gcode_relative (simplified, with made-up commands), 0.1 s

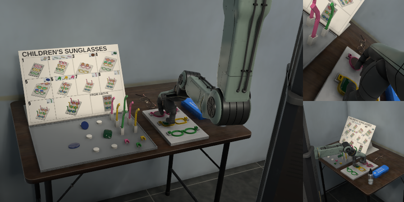R 344 -362 25, 3 -4 -100, 67 -74 6, 25, tips 22 26 128, 22 87 130, 8 53 90, -13 49 79. Base. Camera 8 897 722, 27 -86 -43, -94 -33 6

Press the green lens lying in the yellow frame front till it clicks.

G91 G1 X-0.7 Y-0.1 Z-4.7
